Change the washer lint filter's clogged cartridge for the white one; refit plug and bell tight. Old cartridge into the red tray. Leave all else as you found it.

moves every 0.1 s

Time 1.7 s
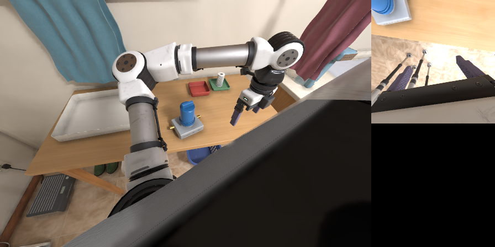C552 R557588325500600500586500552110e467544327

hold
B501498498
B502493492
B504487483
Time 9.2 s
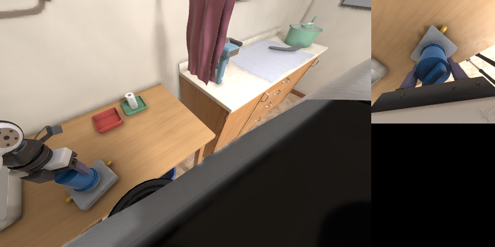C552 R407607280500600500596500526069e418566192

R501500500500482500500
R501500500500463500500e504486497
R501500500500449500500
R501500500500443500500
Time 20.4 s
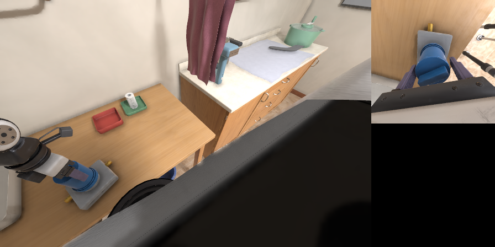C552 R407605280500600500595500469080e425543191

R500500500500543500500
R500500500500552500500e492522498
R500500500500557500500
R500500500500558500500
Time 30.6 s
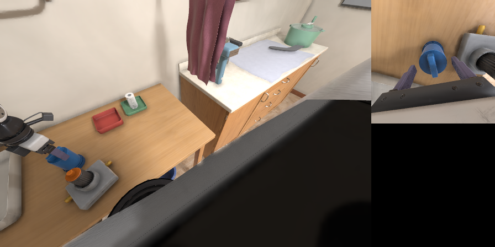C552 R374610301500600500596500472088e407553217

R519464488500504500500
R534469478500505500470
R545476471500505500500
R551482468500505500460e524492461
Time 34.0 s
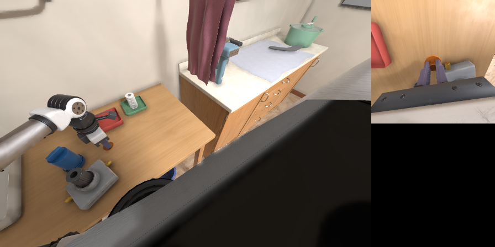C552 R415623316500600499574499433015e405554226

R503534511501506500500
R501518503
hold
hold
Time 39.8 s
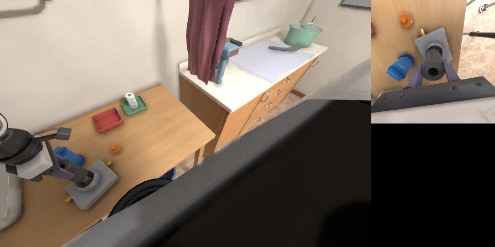C552 R406598284500600500571500430047e420548195

R486496563e467493560
R486502565
R486505564
R486508564
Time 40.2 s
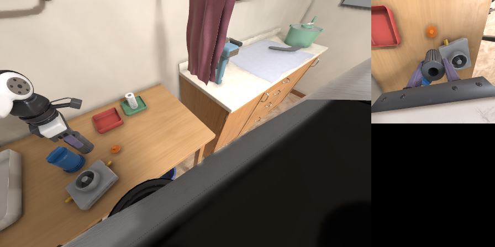C552 R401598311501600500571499430047e408546221

R486510564
R486512563500500501500
R486513563
R486514563
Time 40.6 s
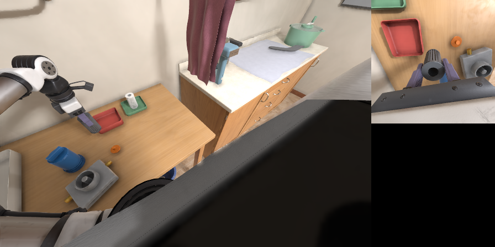C552 R395602338500600500571499430047e404548248

R486516560
R487516555
R490515542
R493513528
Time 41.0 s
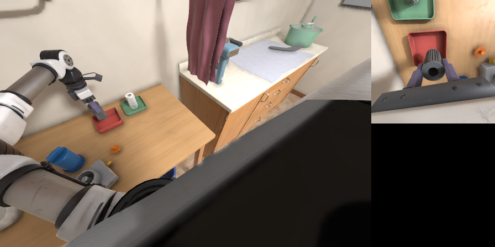C552 R391608360500600500571500430047e407553271

R496508513
R498503504500500500500
hold
hold
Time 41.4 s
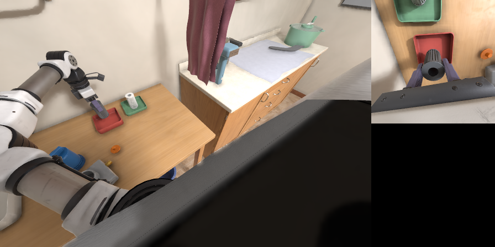C552 R390610364500600500571500430047e408555275

R500512500
R500524500
R500529499
R500525499e496517499
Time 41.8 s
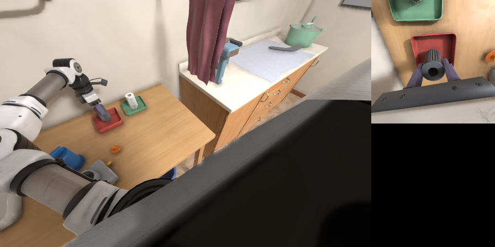C552 R390618364500600500571500430047e407559275

R500518500e498511500
R500511500e499506500
R500505500
hold
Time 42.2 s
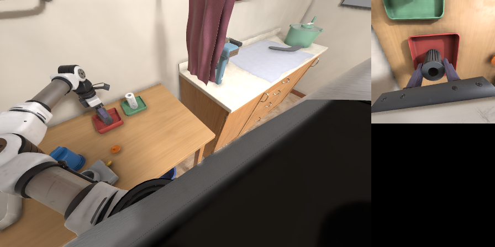C552 R390622364500600501571500430047e406562275

hold
R500501501500500500500
hold
hold
R500501500
R500500500
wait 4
R500500500500500500519
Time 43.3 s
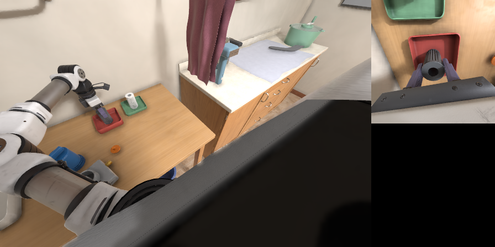C552 R390622364500600501571501430047e406562274

hold
hold
hold
hold
hold
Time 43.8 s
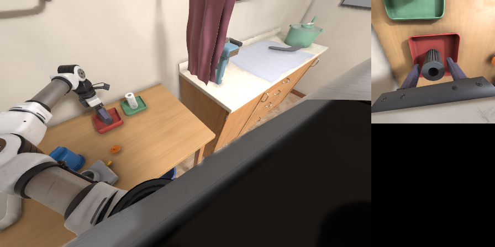C552 R390622364500600501571501430066e406562274

R500494500499500500500
R500484500
R502475501500500500503
R504473504
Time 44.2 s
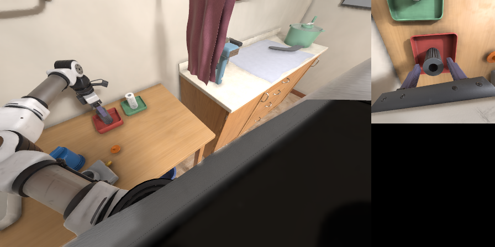C552 R390616364500600500571500430066e407559275

R512476514500500500505
R524482527
R535489538
R539495543
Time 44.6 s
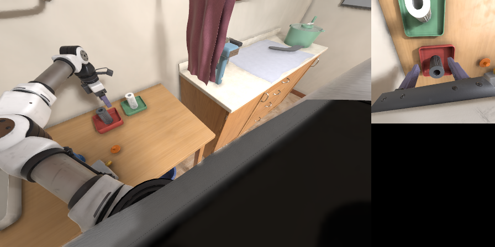C552 R399608374500600500571500430071e412555284

R539499544500500500503
R537503542
R531506535
R522508524
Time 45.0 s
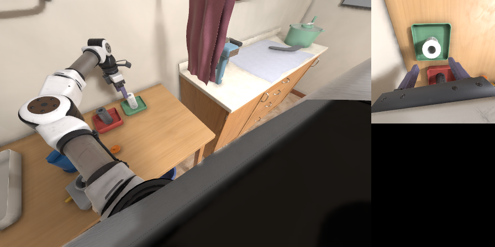C552 R415609391500600500571500430074e422557301

R513507514
R505504506
hold
hold
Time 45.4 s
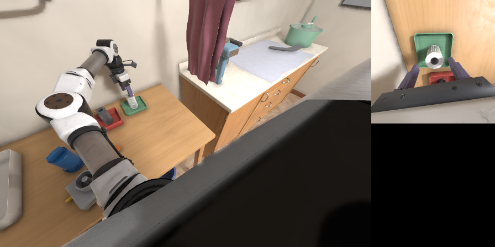C552 R418611395500600500571500430074e425558304

hold
R502510499500500500496
R504520499500500500486
R503523499
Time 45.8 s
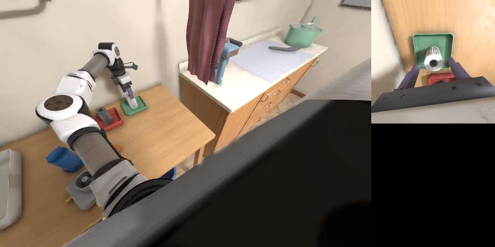C552 R419615395500600500571500430074e424560304

R501520499
R500514499
R500510500
hold
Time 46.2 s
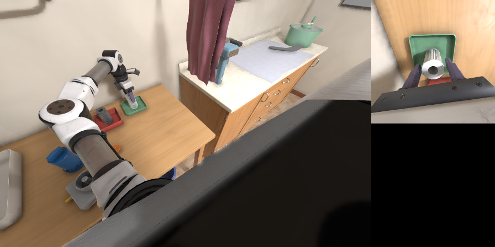C552 R419621394500600500571500430060e423563304

R500502500500500500460
R500500500500500500460
R500500500500500500460
R500500500500500500490
R500500500500500500490
R500500500500500500490
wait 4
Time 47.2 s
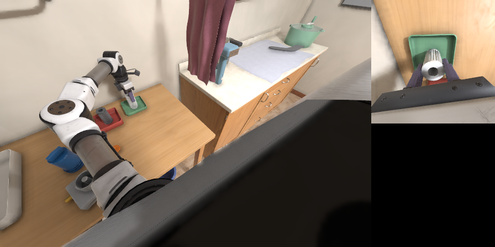C552 R419622394500600500571500430046e423563304

R500488500
R500476498
R499470485
R497471468
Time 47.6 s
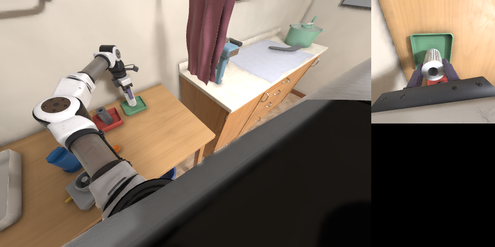C552 R419614392500600500571500430046e422559301

R494473453
R494475443
R494479438
R494482436e479488437
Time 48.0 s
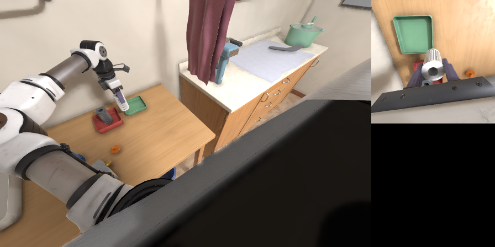C552 R417604370500600501571501430046e411550279

R494485435
R494486435
R494487435
R494488435
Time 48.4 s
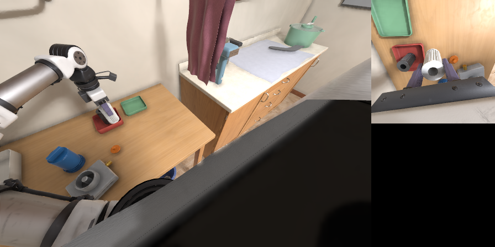C552 R414598343500600501571501430046e405545252

R494490435
R494491434
R494493434e511502435
R494494434e515506435
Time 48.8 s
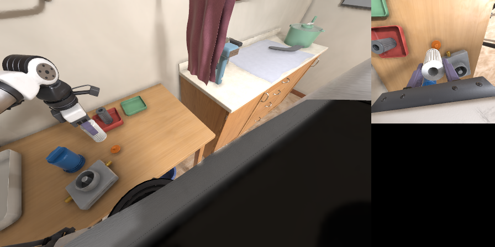C552 R411595316500600500571500430046e408544225

R494496434e520508435
R494499435500500500500e524511438
R495504440
R496509448
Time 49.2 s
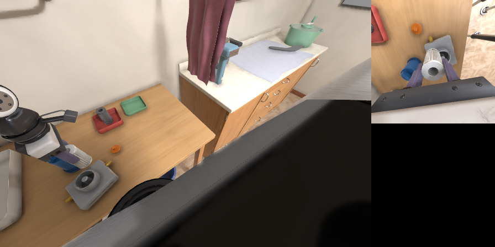C552 R408594289499600501571501430046e417548199

R497515467
R499517485
R500512496
hold
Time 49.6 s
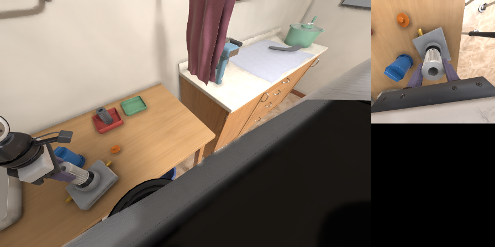C552 R407600280500600500571500430046e421553191

hold
hold
R500509500
R500518500
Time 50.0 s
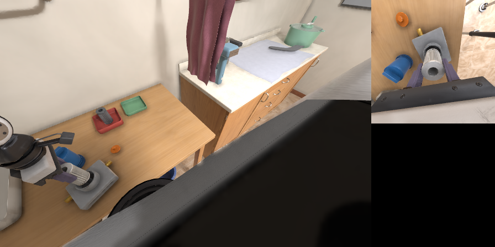C552 R407603280500600500571500430046e421553191

R500522500
R500521501
R501518501
R501514500
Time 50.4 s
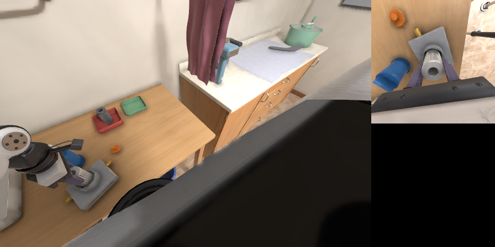C552 R407611280500600500571500430046e420557191

R500510500
R500507500
hold
hold
R500500500
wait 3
R500500500500500500520
hold
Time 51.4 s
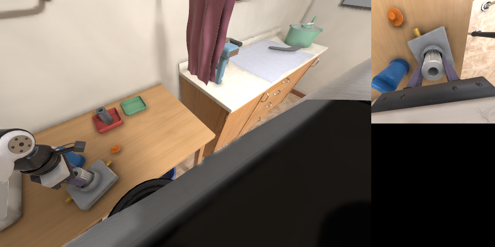C552 R407613280500600500571500430046e420558190

hold
hold
hold
hold
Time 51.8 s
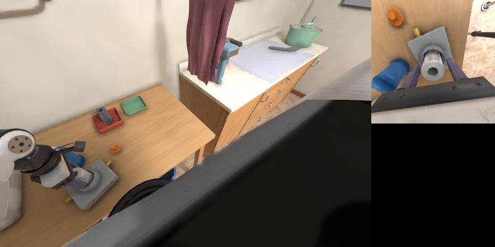C552 R407613280500600500571500430066e420558190

R500494500
R500481500
R500470503
R502468510
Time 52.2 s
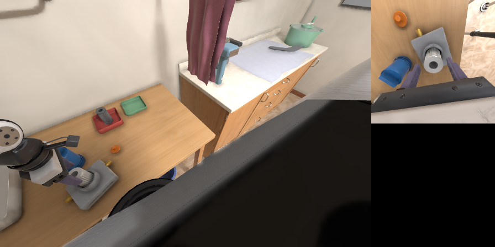C552 R407604281500600500571500430066e421555191

R505477523500500500496
R508495541
R510512555500500500484
R512527559
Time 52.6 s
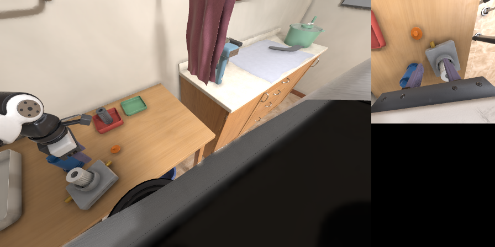C552 R411604299500600500571500430050e413549205

R512537554500500500493e474512553
R510545546e478521547
R507546535
R504539520501500500500
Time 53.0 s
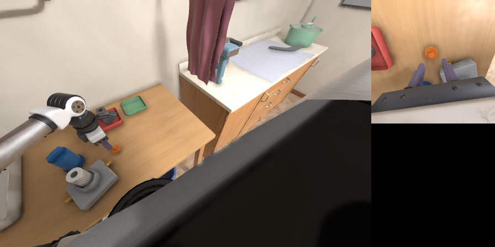C552 R415622317500600499571499430043e404556226

R503527508
R501513502
hold
hold
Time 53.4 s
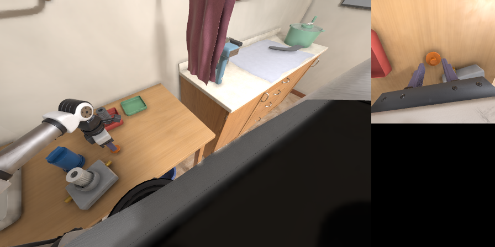C552 R415627318500600500571500430043e403559228

R500509500500500500491
R500516500500500500486
R500517500
R500512500
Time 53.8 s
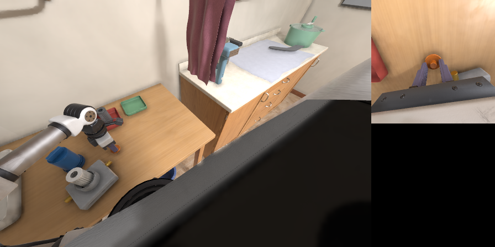C552 R415632318500600500571500430029e403561229

hold
R500502500500501500471
hold
R500500500500500500500
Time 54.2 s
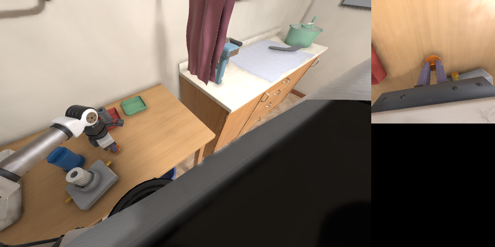C552 R415633318500600500571500429015e402562229

hold
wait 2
R500484500
R499466498
R497450488
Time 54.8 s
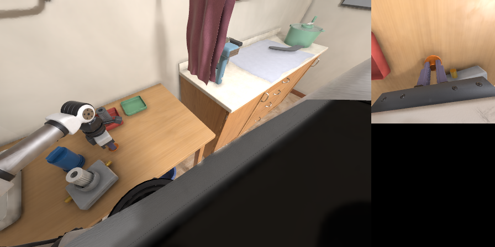C552 R415627318500600500571500429014e403558228

R494443476e512476472
R492443465e516479463
R491447458
R490454451
